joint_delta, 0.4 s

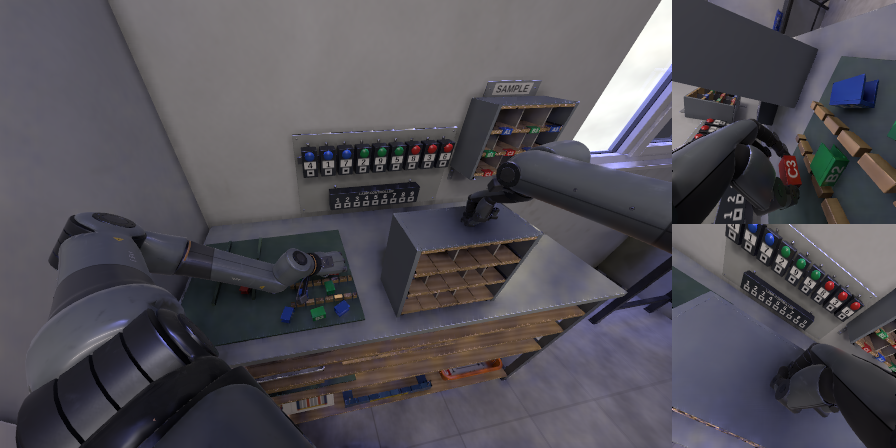R joints 101 32 -90 67 104 -56 15, 687 34 280, -14 -8 -99, 76 63 -16, 0, tips 37 66 99, 25 46 65, 6 40 65, -13 37 59. L joints 8 89 -53 112 -29 -21 69, 514 363 56, 46 37 -81, -74 66 -12, 18, tips 16 -22 123, 25 -69 125, 6 -44 65, -13 -42 58. Torso joints 725. Base. Head 37 38. Camera 113 52 644, 63 47 -61, 60 -80 0

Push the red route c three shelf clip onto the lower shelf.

R488475490473501487486500t500482516i500500501m500500500r500500501 L601454394648620306353485t501495499i500506499m500500500r500500500 T498
